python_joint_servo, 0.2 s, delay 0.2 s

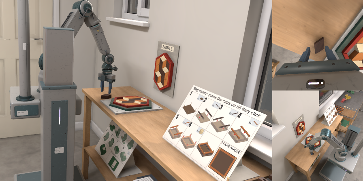R joints 53 32 -18 125 23 26 -36, 208 -377 52, 0 0 -100, -80 -60 0, 52. Torso joints 482. Base. Camera -1525 226 585, 87 -42 -27, -41 -91 9
arm.servo_j([0.929, 0.562, -0.318, 2.183, 0.404, 0.450, -0.634])
arm.gripper.move(0.052)
torso.move(0.482)
base.move(0.000, 0.000, 0.000)

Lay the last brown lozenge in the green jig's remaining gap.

arm.servo_j([0.964, 0.591, -0.295, 2.178, 0.416, 0.424, -0.667])
